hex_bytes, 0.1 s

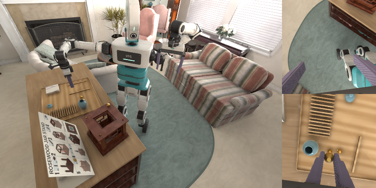R -527 697 844, 0 100 -1, -51 1 86, 24. L 206 450 757, 0 100 0, -97 0 25, 128. Base. Camera 1716, 4 67 74, 100 -6 0

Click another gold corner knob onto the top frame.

8087FD7D1800800800FFF800800800800800800000800800800
